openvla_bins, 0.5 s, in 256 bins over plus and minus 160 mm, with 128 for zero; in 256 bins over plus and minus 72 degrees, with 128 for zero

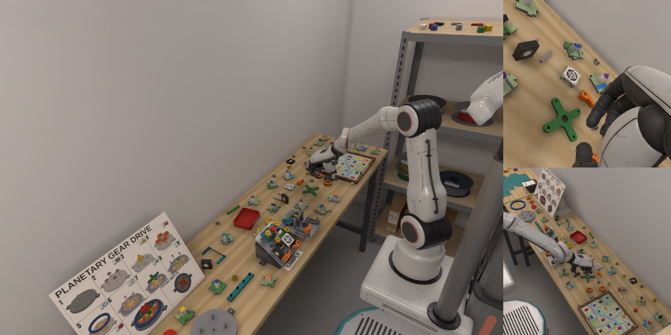R 346 57 1578, 18 78 60, -79 -25 56, 13, tips 24 42 154, 24 91 157, 9 62 106, -14 57 93, -31 55 84. Base. Camera 1004, -8 -84 -54

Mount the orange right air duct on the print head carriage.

82 115 199 119 124 136 25 128 128 128 128 128 128 128 128 128 128 128 128 128 128 128 128 128 128
